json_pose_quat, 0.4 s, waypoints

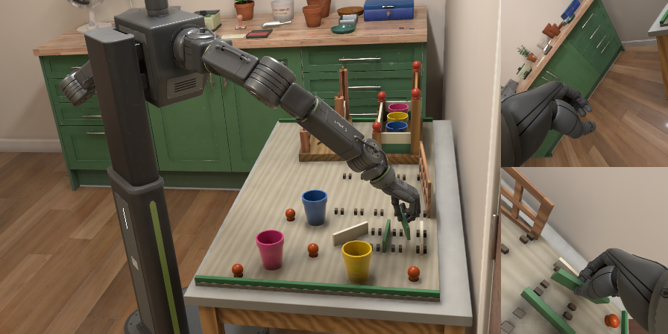R 330 -687 92, 0 0 -100, 73 -68 0, 4, tips 11 29 106, 18 44 105, 4 47 106, -8 34 55, -18 33 50. L 240 494 179, -1 3 -100, -90 -43 -1, 16, tips 12 -25 105, 20 -53 106, 5 -54 105, -8 -34 56, -18 -33 50. Base. Camera -661 -1671 910, 45 79 -43, 84 -54 -10
{"right": {"position": [0.330, -0.687, 0.092], "rotation": [0.000, -0.918, -0.397, 0.002], "gripper": 0.004, "thumb": [0.011, 0.029, 0.106], "index": [0.018, 0.044, 0.105], "middle": [0.004, 0.047, 0.106], "ring": [-0.008, 0.034, 0.055], "little": [-0.018, 0.033, 0.050]}, "left": {"position": [0.240, 0.494, 0.179], "rotation": [0.010, -0.846, 0.534, 0.011], "gripper": 0.016, "thumb": [0.012, -0.025, 0.105], "index": [0.020, -0.053, 0.106], "middle": [0.005, -0.054, 0.105], "ring": [-0.008, -0.034, 0.056], "little": [-0.018, -0.033, 0.050]}, "base": [0.000, 0.000, 0.000]}

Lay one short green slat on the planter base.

{"right": {"position": [0.360, -0.589, 0.221], "rotation": [0.008, -0.828, -0.561, 0.006], "gripper": 0.000, "thumb": [0.013, 0.041, 0.103], "index": [0.017, 0.037, 0.102], "middle": [0.004, 0.044, 0.104]}, "left": {"gripper": 0.015, "middle": [0.004, -0.054, 0.105], "ring": [-0.008, -0.034, 0.055]}}
